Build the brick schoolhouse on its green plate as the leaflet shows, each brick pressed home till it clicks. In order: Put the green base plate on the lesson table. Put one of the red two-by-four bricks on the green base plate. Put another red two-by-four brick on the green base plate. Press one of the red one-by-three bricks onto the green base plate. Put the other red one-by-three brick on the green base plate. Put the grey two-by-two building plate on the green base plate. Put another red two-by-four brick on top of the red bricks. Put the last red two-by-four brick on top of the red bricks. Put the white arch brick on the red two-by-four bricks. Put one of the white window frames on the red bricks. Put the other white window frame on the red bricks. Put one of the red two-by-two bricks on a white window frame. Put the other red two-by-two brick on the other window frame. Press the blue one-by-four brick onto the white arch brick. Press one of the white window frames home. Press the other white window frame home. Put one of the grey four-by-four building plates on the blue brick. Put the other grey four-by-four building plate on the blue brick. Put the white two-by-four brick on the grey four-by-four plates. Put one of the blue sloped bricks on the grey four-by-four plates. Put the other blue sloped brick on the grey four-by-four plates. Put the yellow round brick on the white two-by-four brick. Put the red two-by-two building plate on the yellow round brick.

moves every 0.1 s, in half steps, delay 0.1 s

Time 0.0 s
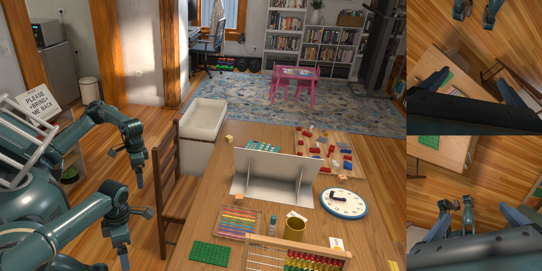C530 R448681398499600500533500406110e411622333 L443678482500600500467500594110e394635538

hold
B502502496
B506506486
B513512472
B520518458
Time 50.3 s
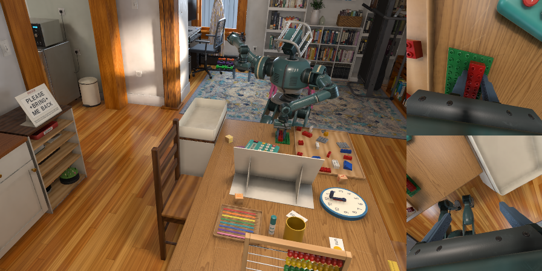C530 R575681779500600501415500553110e563622853 L637752691500600500402500521034e706668694

L500498500
L500496500
L500480500
L502460498
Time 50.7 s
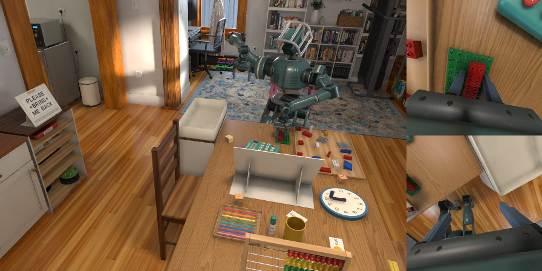C530 R575681779500600501415500553110e563622853 L637752691500600500402500521039e706668694

L518450488
L537448477500502500523
L562462462500504500500
L579478450500506500500
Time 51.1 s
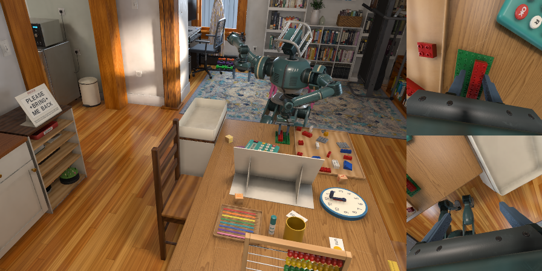C530 R575681779500600501415500553110e563622853 L641742688500600500402500521043e712663694

L586492447502506500500
L588498445502506498500e573496510
L588500445500506498500
L590500445498506500500
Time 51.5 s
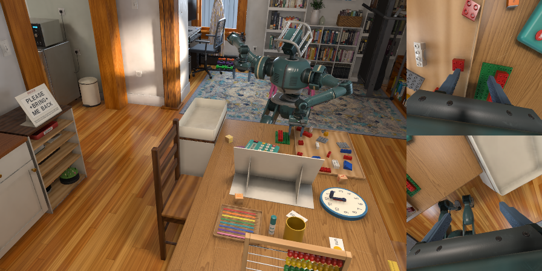C530 R575681779500600501415500553110e563622853 L659739677500600500403500526062e729662695

L590502445500506500500
L590500445500506498500
L588500445500506498500
L588500445500506500500
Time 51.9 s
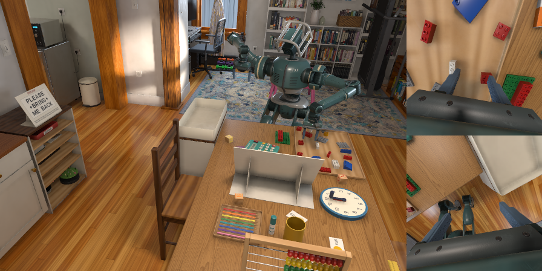C530 R575681779500600501415500553110e563622853 L678739665500600500405500530062e743664699

L588502445500506500500
L588502443e532502516
L588502445498506500500e526500514
L588504445498506500500
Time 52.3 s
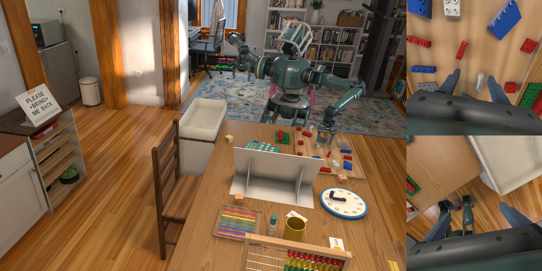C530 R575681779500600501415500553110e563622853 L698739653500600501406500534062e751665702

L588510445500506498500
L586514447500506498500
L573514453500506500500
L562516460
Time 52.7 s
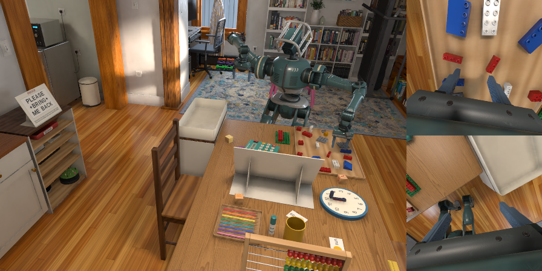C530 R575681779500600501415500553110e563622853 L717741641500600500408500538062e754667704

L546514472500502500500
L533512480498502500500
L516508488498502500500
L504506497
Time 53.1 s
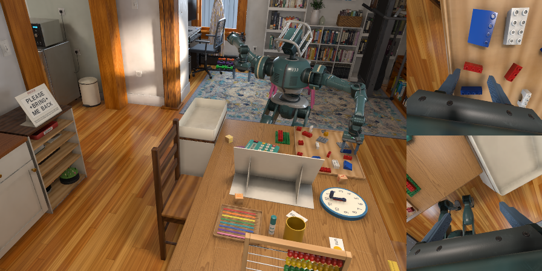C530 R575681779500600501415500553110e563622853 L728744635499600500408499540062e753670703

L500504500
hold
hold
hold
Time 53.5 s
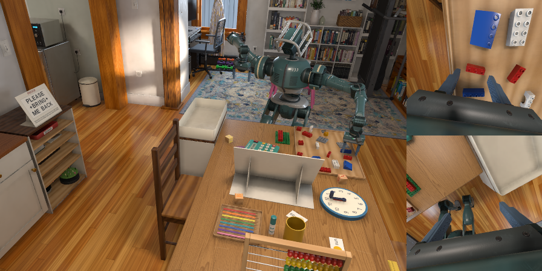C530 R575681779500600501415500553110e563622853 L728745634500600500409500541062e753670703

L498512500
L498524502500502500500
L500530502
L500530500
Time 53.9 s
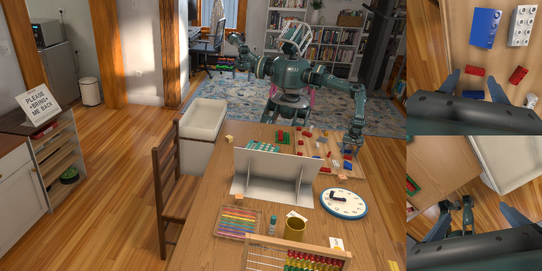C530 R575681779500600501415500553110e563622853 L728748634500600500409500541062e752671702

L500522500
L498512500500500500473
hold
L500500500
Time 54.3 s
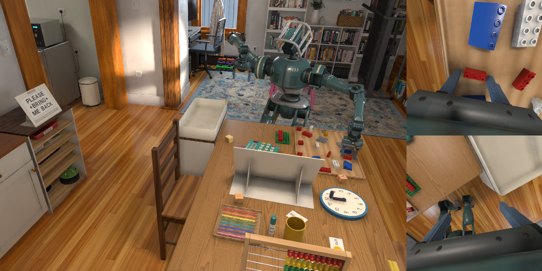C530 R575681779500600501415500553110e563622853 L728752634500600500409500541055e751673702

hold
hold
L500498500
hold
hold
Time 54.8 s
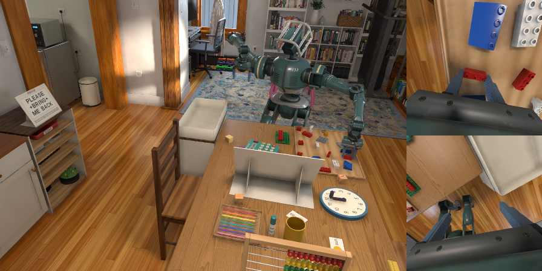C530 R575681779500600501415500553110e563622853 L728752634500600500409500541046e751673702

hold
L500480500
L498460502500502500500
L480446511500508500500
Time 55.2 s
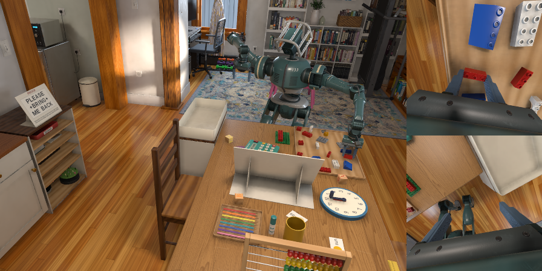C530 R575681779500600501415500553110e563622853 L728749634500600500409500542046e752673702

L460444525500518500500
L441456536500528500500e511474508
L425472547502534500500
L421488550502536500500
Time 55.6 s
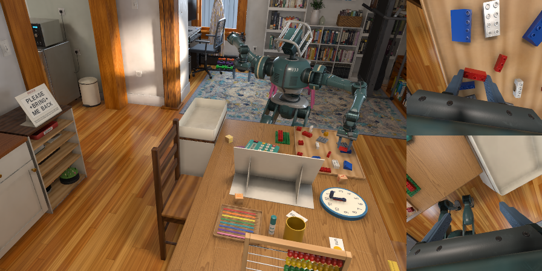C530 R575681779500600501415500553110e563622853 L718739640500600499417500556046e755667704

L419496550500536500500
L419498550500536500500
L418498552502536500500
L418500552502538502500e474492486
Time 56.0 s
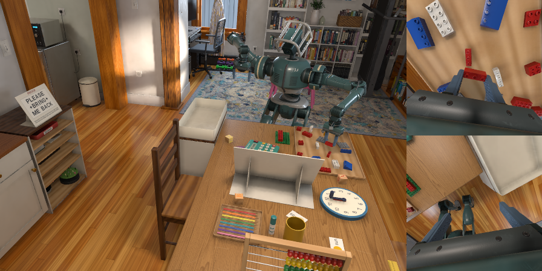C530 R575681779500600501415500553110e563622853 L700737652501600500435501576046e753666703

L419502550500538502500e470490486
L419500550500536500500e466490485
L420500552502536500500e458496482
L418500552502536500500e456492484
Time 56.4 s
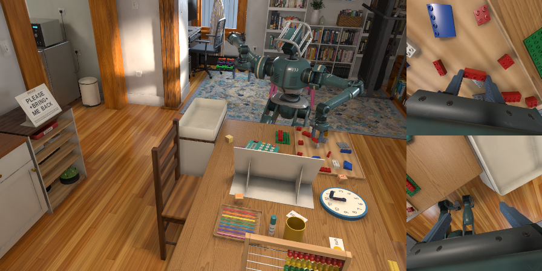C530 R575681779500600501415500553110e563622853 L683737663500600500459500591046e746664700

L421500550500536500500
L421502548500536502500
L419506550500538502500
L421510550500538500500
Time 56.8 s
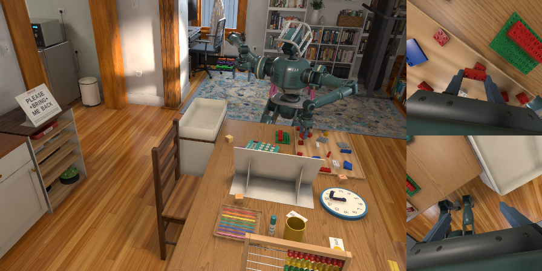C530 R575681779500600501415500553110e563622853 L665738674500600500486500599046e736663696

L421514550500536500500
L429518545502532500500
L441518536502526500500e446506495
L456514526500520502500e456498498
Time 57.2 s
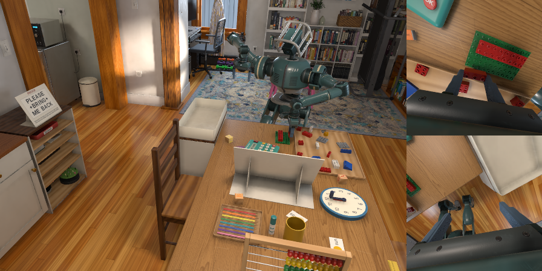C530 R575681779500600501415500553110e563622853 L649741684501600500512500599046e721664694

L469510518500514502500e468498500
L485508510e484504500
L496506503e496506499
L500504500500500500500
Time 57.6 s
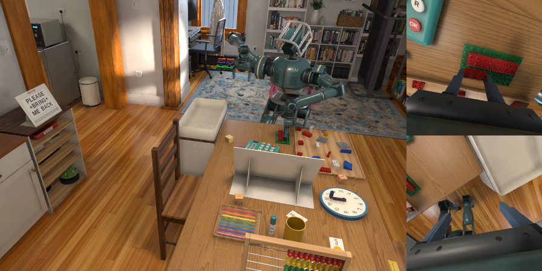C530 R575681779500600501415500553110e563622853 L643743687500600500520500598046e714664694

hold
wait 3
L502508500
L504514501
L504520499500502500500
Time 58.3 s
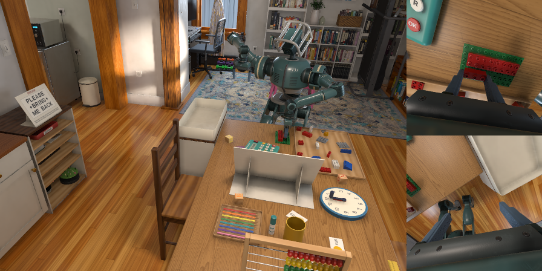C530 R575681779500600501415500553110e563622853 L643744687500600500520500598046e714665693

L500522500
L498520500
L496518499
L498514500
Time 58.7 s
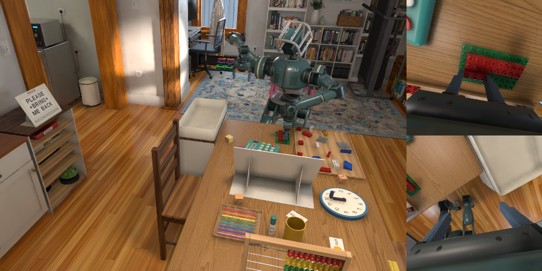C530 R575681779500600501415500553110e563622853 L643749687500600500521500598046e714668693

L500510500
L500504500
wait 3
L500502500
hold
hold
L500504500
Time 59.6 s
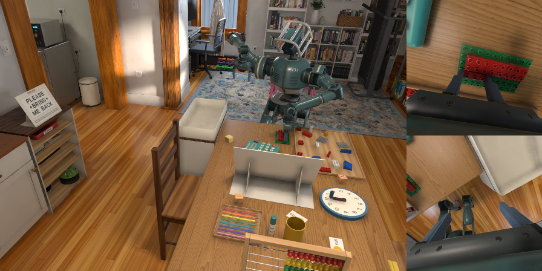C530 R575681779500600501415500553110e563622853 L643751687500600500521500598046e713669693

L500506500
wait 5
L500518502
L500528502
L502526502
L502528502
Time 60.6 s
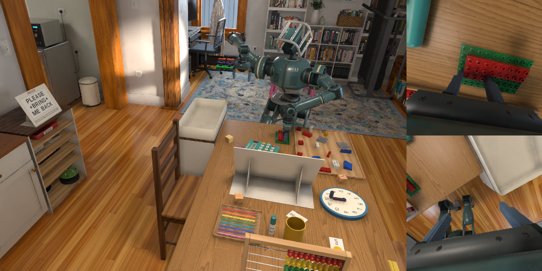C530 R575681779500600501415500553110e563622853 L643752687500600500521500598046e713669693

hold
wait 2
L502514502
L502504502500500500510
L502502502500500500508
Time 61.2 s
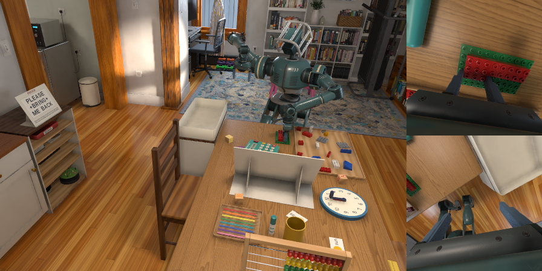C530 R575681779500600501415500553110e563622853 L643752687500600500521500598046e713669693

L500500500
hold
hold
L500490500
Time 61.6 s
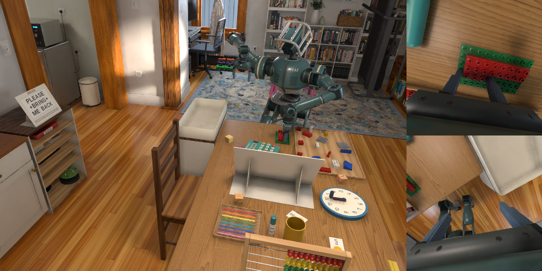C530 R575681779500600501415500553110e563622853 L643752687500600500521500598054e713669693

L500480500
L500474500
L500476500
L500486500
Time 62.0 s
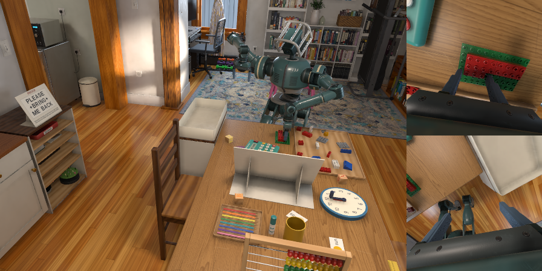C530 R575681779500600501415500553110e563622853 L643748687500600500521500598054e714668693

L500496500
hold
L500500500
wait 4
L498508500
L498514500500502500500
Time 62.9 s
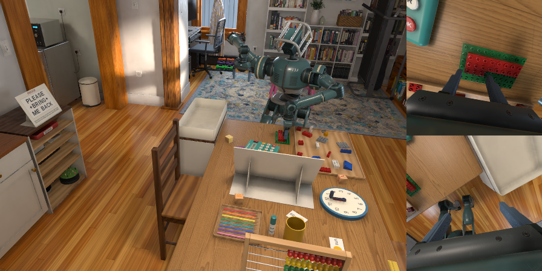C530 R575681779500600501415500553110e563622853 L643746687500600500521500598054e714667693

L498518502
L498516500500502500500
L498512500
L500508500
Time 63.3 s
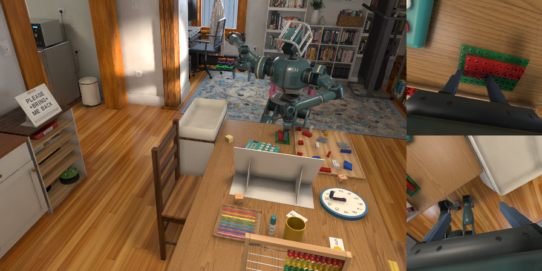C530 R575681779500600501415500553110e563622853 L643750688500600500522500598054e713669693

L500504500
hold
L500500500500500500460
L500500500500500500460
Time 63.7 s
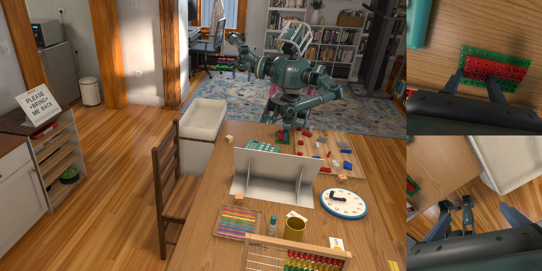C530 R575681779500600501415500553110e563622853 L643751687500600500522500597054e713669693

L500500500500500500460
L500500500500500500460
L500500500500500500490
L500496500500500500490
L500494500500500500490
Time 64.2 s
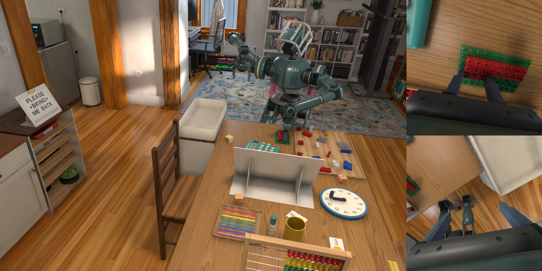C530 R575681779500600501415500553110e563622853 L643751687500600500522500597046e713669693

L500494500
hold
hold
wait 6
L502496500503498496500
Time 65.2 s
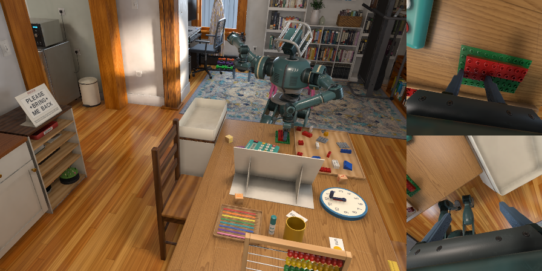C530 R575681779500600501415500553110e563622853 L643750687500600500522500597046e713669693

L502494500505498495500
L502498502504498497500
L502504500
L500504500
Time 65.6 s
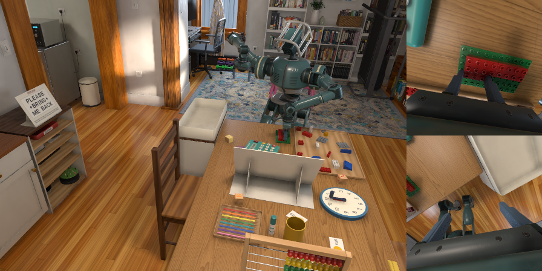C530 R575681779500600501415500553110e563622853 L643749688502600502521497598046e712669693

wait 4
L500500500
hold
hold
L500502500
hold
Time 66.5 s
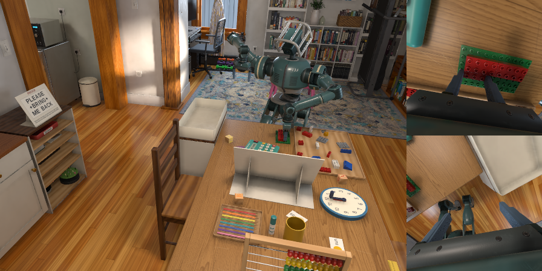C530 R575681779500600501415500553110e563622853 L643750688502600502521497598046e712669693

L500502500
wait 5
L500502500
L502504500
hold
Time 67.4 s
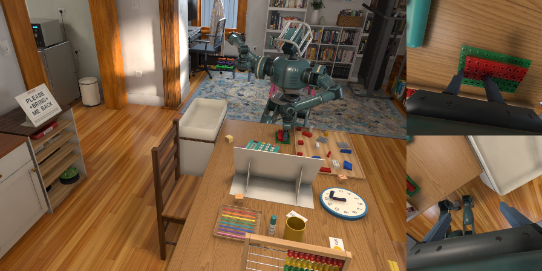C530 R575681779500600501415500553110e563622853 L643750688502600502521497598046e712669693

hold
L500502500502500498500
hold
hold
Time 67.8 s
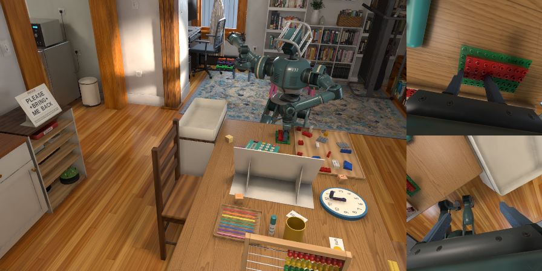C530 R575681779500600501415500553110e563622853 L643750688502600502521497598046e712669693

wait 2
L500500500
L502498500
L504498501500498498500
L506498503500496500500
L504502503
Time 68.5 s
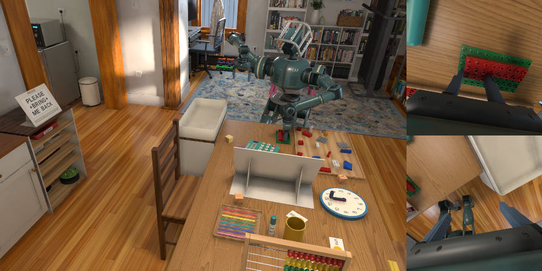C530 R575681779500600501415500553110e563622853 L644750688503600503520497598046e712669693

L500504500
L500504498
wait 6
L502500500
L502498500
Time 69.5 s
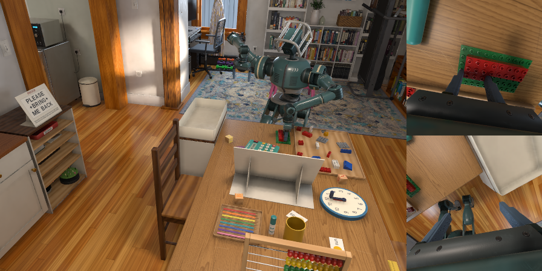C530 R575681779500600501415500553110e563622853 L644750688502600502519497598046e713669693

L504498501500498498500
L504498501500496500500
L504502501
L502504500
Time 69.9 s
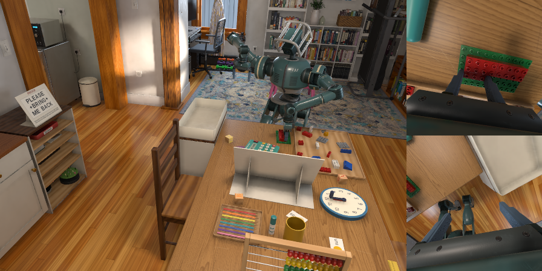C530 R575681779500600501415500553110e563622853 L645750688502600502518497598046e713669693

L500508502
L500514502
L500520502502500498500
L502526502
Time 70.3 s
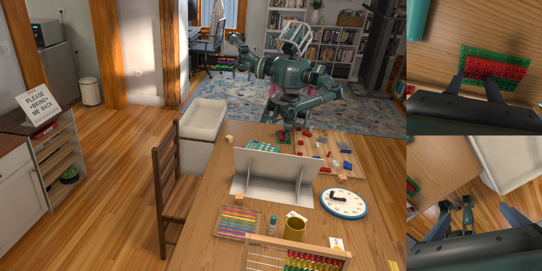C530 R575681779500600501415500553110e563622853 L645751688502600501517498598046e714669693

L502530502
L502530502
hold
hold
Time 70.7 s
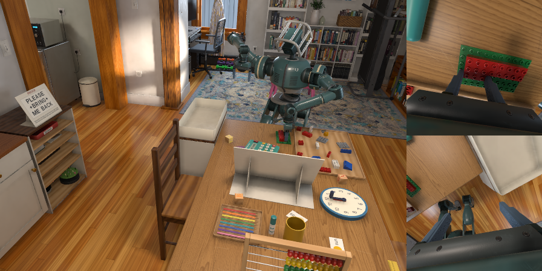C530 R575681780500600500415500553110e563622853 L645751688502600502517498599047e713670693

hold
L500514500e492496501
L498504500502500498510e494490501
L498500500502500498508e500500500
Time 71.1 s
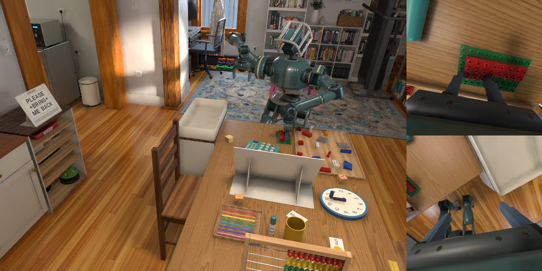C530 R575681779500600501415500553110e563622853 L645751688502600502517498598046e713669693

Le498500500
hold
L500496500
L500478500
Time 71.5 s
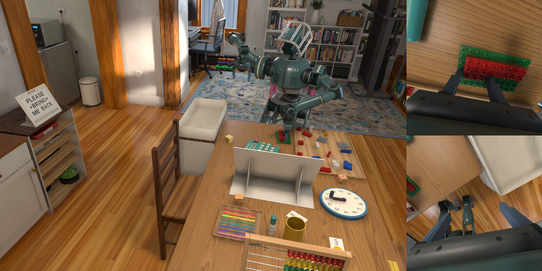C530 R575681779500600501415500553110e563622853 L644751688503600503517497598054e712669693

L502460498500502500500
L518452484498504502500
L538454469498508502507
L561466452500512500500
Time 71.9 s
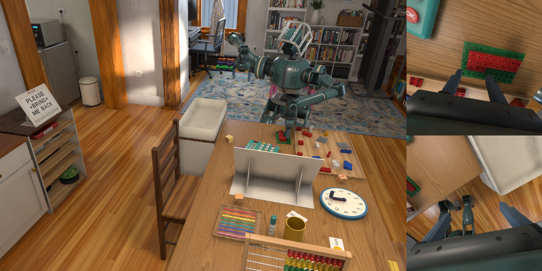C530 R575681779501600501415500553110e563622853 L647743686502600502519498598054e716665693

L572480441500516500500
L581492434500516500500
L581498434500516502500
L583500434500518502500
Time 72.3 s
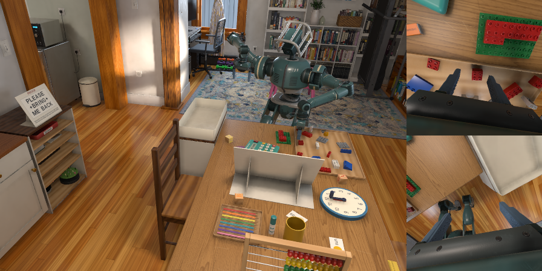C530 R575681779500600501415500553110e563622853 L663738673502600501530498595061e729664695

L581502434500518500500
L579502434500516500500e537502511
L579504436498516500500e537502513
L581510436498516502500e531508510
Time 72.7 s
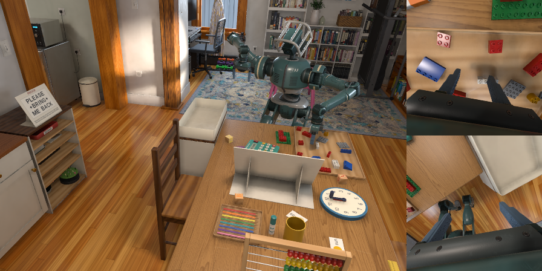C530 R575681779500600501415500553110e563622853 L681739658501600501542499591061e741665698

L581516436500518500500
L570516445500516500500
L556516455498512500500
L543514465498508500500
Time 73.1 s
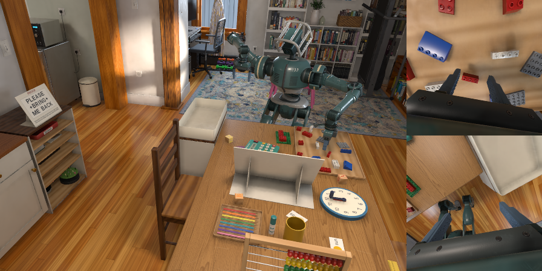C530 R575681779500600501415500553110e563622853 L697742646500600501553499585061e746668699

L529512476500506500500
L514508488500504500500
L504506497
L500504500
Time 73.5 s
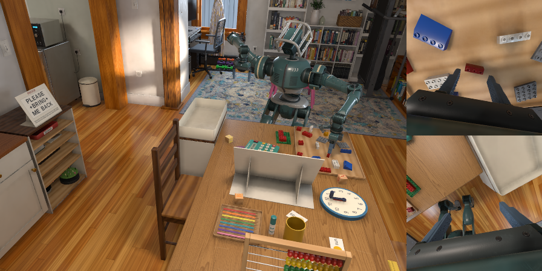C530 R575681779500600501415500553110e563622853 L703744641500600500556500583061e746670700

hold
hold
hold
L500510500
L500524500500498500500
